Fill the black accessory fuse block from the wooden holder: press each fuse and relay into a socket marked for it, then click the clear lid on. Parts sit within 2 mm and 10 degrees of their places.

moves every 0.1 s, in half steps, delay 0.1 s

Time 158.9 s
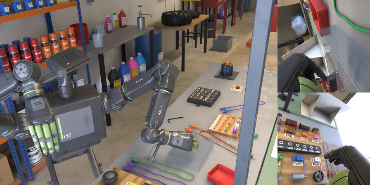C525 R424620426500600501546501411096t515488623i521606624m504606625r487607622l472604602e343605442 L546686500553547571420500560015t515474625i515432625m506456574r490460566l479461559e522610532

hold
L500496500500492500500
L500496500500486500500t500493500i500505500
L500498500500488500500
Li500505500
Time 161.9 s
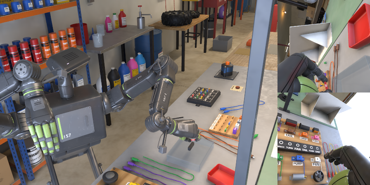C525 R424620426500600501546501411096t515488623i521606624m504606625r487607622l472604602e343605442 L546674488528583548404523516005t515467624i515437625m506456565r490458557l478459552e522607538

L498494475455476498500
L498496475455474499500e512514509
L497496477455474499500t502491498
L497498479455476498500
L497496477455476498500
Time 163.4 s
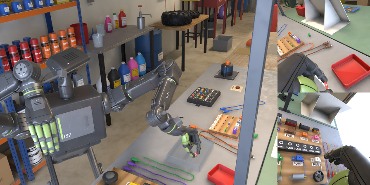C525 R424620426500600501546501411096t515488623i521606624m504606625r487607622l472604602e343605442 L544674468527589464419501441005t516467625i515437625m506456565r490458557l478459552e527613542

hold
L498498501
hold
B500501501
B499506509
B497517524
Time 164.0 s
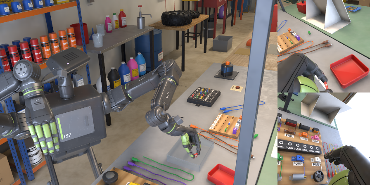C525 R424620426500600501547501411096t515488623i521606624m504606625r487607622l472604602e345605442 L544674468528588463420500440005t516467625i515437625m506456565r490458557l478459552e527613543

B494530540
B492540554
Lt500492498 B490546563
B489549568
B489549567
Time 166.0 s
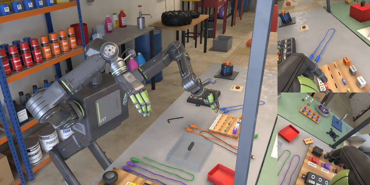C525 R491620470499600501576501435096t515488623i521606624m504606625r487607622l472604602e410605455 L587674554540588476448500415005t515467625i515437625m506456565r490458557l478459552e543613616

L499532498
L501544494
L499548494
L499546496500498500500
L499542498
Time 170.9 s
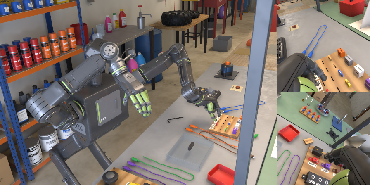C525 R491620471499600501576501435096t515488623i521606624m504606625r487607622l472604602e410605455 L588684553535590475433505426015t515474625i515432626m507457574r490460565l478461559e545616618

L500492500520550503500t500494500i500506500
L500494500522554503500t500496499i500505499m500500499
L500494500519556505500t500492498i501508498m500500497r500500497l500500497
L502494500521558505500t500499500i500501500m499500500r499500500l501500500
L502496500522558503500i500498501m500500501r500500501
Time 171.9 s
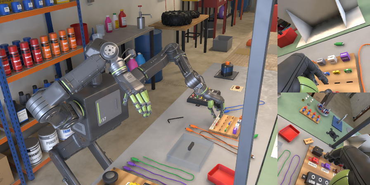C525 R491620471499600501576501435096t515488623i521606624m504606625r487607622l472604602e410606455 L588683553508599489403510521004t515467624i516439626m506457574r490460566l479461560e540623637

L498502500512536501500
L498504500510528502500
L498502500508520502500
L498500500
hold
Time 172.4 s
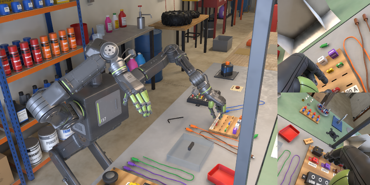C525 R491620471499600501576501435096t515488623i521606624m504606625r487607622l472604602e410606455 L588685553505600497412506547004t515467624i516439626m506457574r490460566l479461560e540624638

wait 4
L496496499
hold
hold
hold
L498500500
L496504499
L496506499
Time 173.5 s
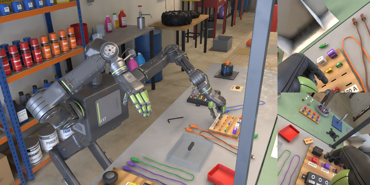C525 R491620471499600501576501435096t515488623i521606624m504606625r487607622l472604602e410606455 L588685553505600497412505547004t515467624i516439626m506457574r490460566l479461560e540624638

L497506497
L499504498
L498502500
hold
hold
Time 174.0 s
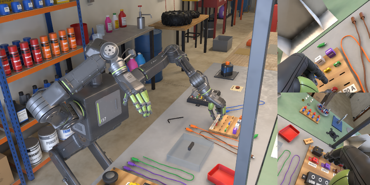C525 R491620471499600501576501435096t515488623i521606624m504606625r487607622l472604602e410606455 L588687552505600497412505547004t515467624i516439626m506457574r490460566l479461560e541624637

hold
L498504500501500502500
L500512500501500504500
L500518500
L498518501
L498514501
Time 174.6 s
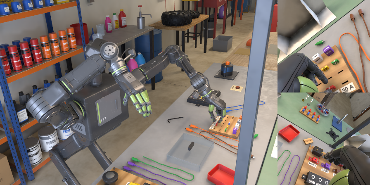C525 R491620471499600501576501435096t515488623i521606624m504606625r487607622l472604602e410606455 L588691552503600498412503547004t515467624i516439626m506457574r490460566l479461560e541625636

L498512500
L498508500
L498504500
hold
hold
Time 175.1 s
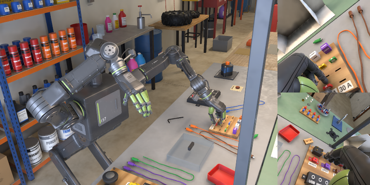C525 R491620471499600501576501435096t515488623i521606624m504606625r487607622l472604602e410606455 L588693552503600498412503547004t515467624i516439626m506457574r490460566l479461560e542625636

Lt500495500i500506499
hold
Li501506500
Lt500496500i501504500
Lt500498500i500501500
Lt500497499i500504498m500500499r500500499
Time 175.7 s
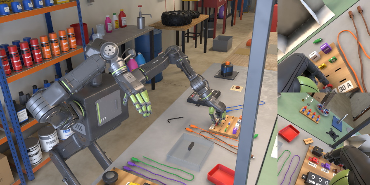C525 R491620471499600501576501435096t515488623i521606624m504606625r487607622l472604602e410606455 L588693552503600497412503547000t515463625i517445626m506457574r490460566l479461560e542625636

Lt501493497i501508497m500500497r500500497l500500498
Lt501491496i502510496l500500497
Lt501490497m500500497r500500497
Lm500500497r500500497l501500497
Lm500500497
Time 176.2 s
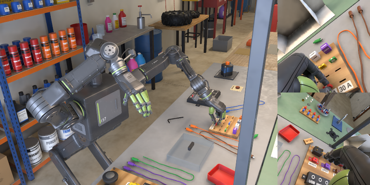C525 R491620471499600501576501435096t515488623i521606624m504606625r487607622l472604602e410606455 L588693552503600497412503547000t515462624i517446625m506456571r491460563l479461557e542625636

Lt501491497m500500497r500500497l501499498
Lm500500497r499500497l500500498
hold
L496490499m500500497r500499497l500500498
L498478501
L496458507
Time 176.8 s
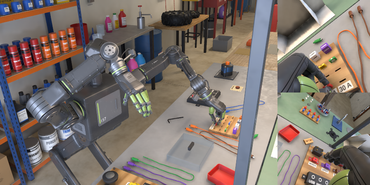C525 R491620471499600501576501435096t515488623i521606624m504606625r487607622l472604602e410606455 L588692552502600497412503547000t515462624i517446625m506456566r490460558l479460553e541625636

L498442518m500499498r499499499l500499499
L501434548
L501440581
L502458601r500498499l500499499
L503478608
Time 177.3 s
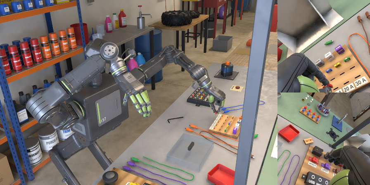C525 R491620471499600501576501435096t515488623i521606624m504606625r487607622l472604602e410606455 L589677565503600497412504547000t515462624i517446625m506455563r490459557l478459552e535633651

L504490610
L504498610e478654532
L504500612e476644513
L504500612502498500500e475612502
L504502614e473588500
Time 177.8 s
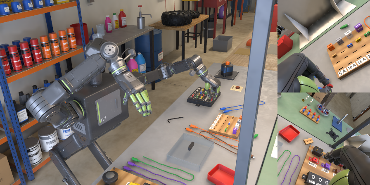C525 R491620471499600501576501435096t515488623i521606624m504606625r487607622l472604602e410606455 L591676594504600496412505547000t515462624i517446625m506455563r490457556l478458551e528670659

L504500614e476562498
L504500614
L505500614
L505500614
L504500612
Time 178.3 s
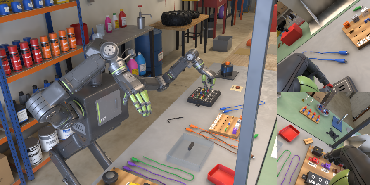C525 R491619471499600501576501435096t515488623i521606624m504606625r487607622l472604602e410605455 L592676625504600496412505546000t515462624i517446625m506455563r490457556l478458551e522683659

L504506610
L505512608
L504522587500500498500
L502530560
L501528529
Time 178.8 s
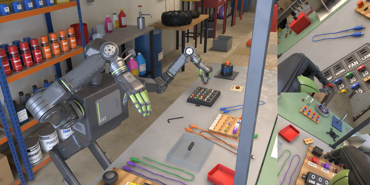C525 R491619471499600501576501435096t515488623i521606624m504606625r487607622l472604602e410606455 L594680651504600496412506546000t515462624i517446625m506455563r490457556l478458551e520686659

L502518509
L500508500
hold
Lt502491497
hold
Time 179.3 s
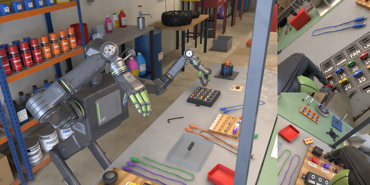C525 R491619471499600501576501435096t515488623i521606624m504606625r487607622l472604602e410606455 L594684654504600497411505546000t515461624i517446625m506455563r490457556l478458551e519687659

hold
hold
L501498496
hold
hold
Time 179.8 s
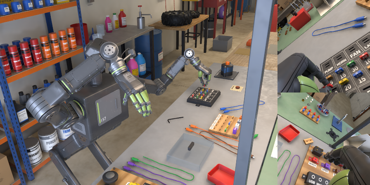C525 R491619471499600501576501435096t515488623i521606624m504606625r487607622l472604602e410606455 L594684654504600497411505546000t516462624i517446625m506455563r490457556l478458551e519687659

hold
L499502498500498498500
L500508498501496496500
L500512498
L498510500
L498508500
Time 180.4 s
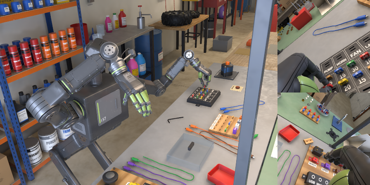C525 R491619471499600501576501435096t515488623i521606624m504606625r487607622l472604602e410606455 L594686654506600497411507545000t516462624i517446625m506455563r490457556l478458551e518689658

hold
L500504498e495500505
L500506498
L498504500
hold
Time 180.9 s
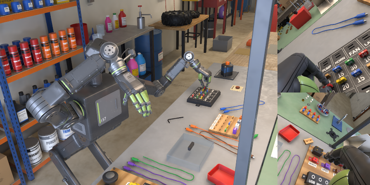C525 R490619471499600501576501435096t515488623i521606624m504606625r487607622l472604602e410606455 L595688654506600497411507545000t516461624i517446625m506455563r490457556l478458551e517690659

hold
hold
L498506500501500504500t503483494i503517493m500500501r500500501l500500501
L498510501502500507500t504473487i505527486
L495512503502500507500t505469484i505532482
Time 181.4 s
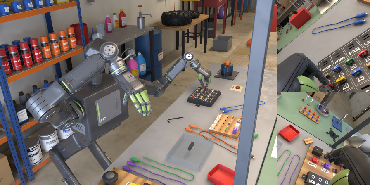C525 R490619471499600501576501435096t515488623i521606624m504606625r487607622l472604602e410606455 L594688654505600498411505545000t517460624i521446625m506455564r490457556l478458551e517689659

L496514501502500507500i502532481m500500499r500500499
L496518501502500507500l501500499
L497522503
L497526505
L497528505
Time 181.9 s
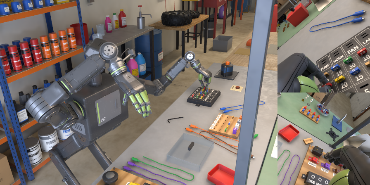C525 R490619470500600501576501435096t515488623i521606624m504606625r487607622l472604602e410606455 L594689654503600499411503545000t515459623i517446625m507455563r490457556l478458551e517689659

L497528503t504471484
hold
hold
L500516502499500504500t503478490i504526487
L502508500500500502500t501492498i501509497
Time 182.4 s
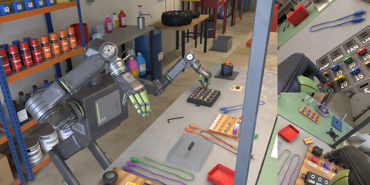C525 R490620470500600501576501435096t515488623i521606624m504606625r487607622l472604602e410606455 L594689654503600499411503545000t515458623i517445625m507455563r490457556l479458551e517689659

L500502498500500500500t500501500i500499500
L499500498t500503500i500497500
L498498500t500503500i500496500
L499494498
L499488498
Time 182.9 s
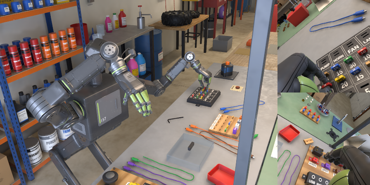C525 R491619471499600501576501435096t515488623i521606624m504606625r487607622l472604602e410606455 L594689654503600499411503545000t515463623i517441626m507455563r490457556l479458551e517689659

L499480496t500502500i499498500m500500502r500500503l500500503
L498462489t500503501m500501507r500501504l500501503
L500448475t500503501m500501505r500502507l501502506
L501450443t500503501r500501504l500501504
L504460415m500501504r499500504
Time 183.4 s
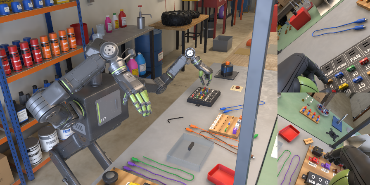C525 R491619471499600501576501435096t515488623i521606624m504606625r487607622l472604602e410606455 L595681650503600499411503545003t515466624i516439626m507456568r490459562l479460556e520685660

L504472398500500498500r500500502l500500502
L505484394r500500502
L505492394m500500502r500500502
L505496392l500500501
L503498392m500499502r500501501e516458504
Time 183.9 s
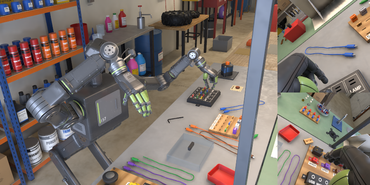C525 R491619471499600501576501435096t515488623i521606624m504606625r487607622l472604602e410606455 L596676620503600499411503545003t515467624i516439626m507457573r490459565l478460559e525678659

L505498392r500501501
L505496392l501501501
L505496392499502498500
L505496394
L505496394
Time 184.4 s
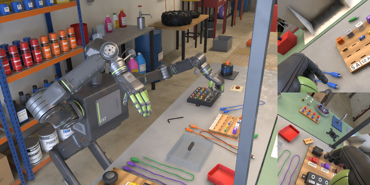C525 R491619471499600501576501435096t515488623i521606624m504606625r487607622l472604602e410606455 L598676591503600499411503546004t515467624i516439626m507456574r490460566l479461560e531655659

L505494394
L505496392e525374438
L506500390497500497500
L506502390
L506508390
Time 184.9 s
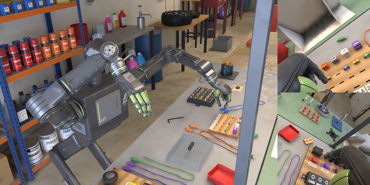C525 R491620471499600501576501435096t515488623i521606624m504606625r487607622l472604602e410605455 L599677562504600499411504546004t515467624i516439626m507456574r490460566l479461560e538623641

L504520396
L503532420498502500500
L501538451
L501532480
L499520494
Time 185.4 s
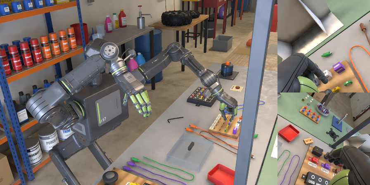C525 R491620470499600501576501435096t515488623i521606624m504606625r487607622l472604602e410605455 L600686545503600498412504547004t515467624i516439626m507456574r490460566l479461560e543618624

L498508500
hold
hold
L500504502499500498500
L499512504
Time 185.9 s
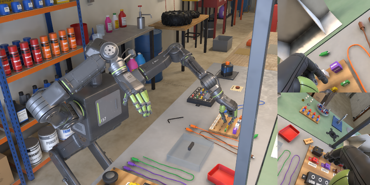C525 R491620471499600501576501435096t515488623i521606624m504606625r487607622l472604602e410605455 L600687545504600497412505547004t515467624i516439626m507456574r490460566l479461560e544618624

L498518501498500500500
L498516500
L498514500
L498512500
L498508501
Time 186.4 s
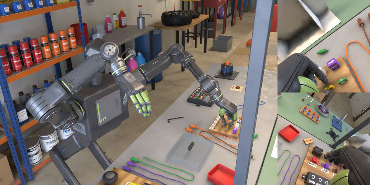C525 R491620471499600501576501435096t515488623i521606624m504606625r487607622l472604602e410605455 L600692545504600497412505547004t515467624i516439626m507456574r490460566l479461560e545620624

L498504501
hold
hold
Lt500495500i500505500
hold
Lt500495500i500506500
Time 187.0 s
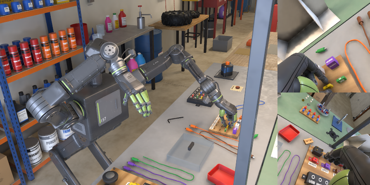C525 R491620471499600501576501435096t515488623i521606624m504606625r487607622l472604602e410605455 L600693545504600497412505547001t515465624i516441626m507456574r490460566l479461560e545620624

Lt500495500i501506500
Lt500495500i501506500
Lt501496498i501505498r500500499l500500499
Lt501492496i501508496m500500497r500500497l500500498
Lt501489496i501510496l501500497
